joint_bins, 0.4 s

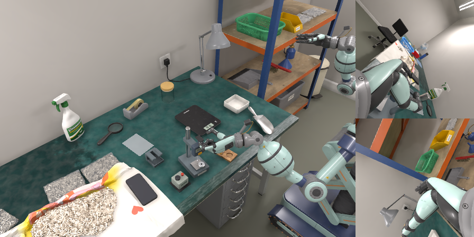R joints 48 14 -18 134 16 -90 125, 557 -88 376, 61 79 4, 77 -58 -26, 96, tips 15 -12 123, 21 106 124, 4 106 125, -13 107 122. L joints 5 41 32 106 -4 -55 128, 518 700 210, 97 22 -6, 23 -96 14, 27, tips 16 -18 106, 16 -76 108, 6 -44 74, -10 -40 66. Torso joints 260. Camera -94 1339 1072, 58 -48 -65, -66 -75 -4

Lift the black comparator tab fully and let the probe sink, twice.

128 128 128 127 128 128 128 255 128 128 128 128 128 128 128 128 128 128 128 128 124 123 125 123 120 137 134 63 128 128 128 128 129 128 128 128 128 128 128 128 128
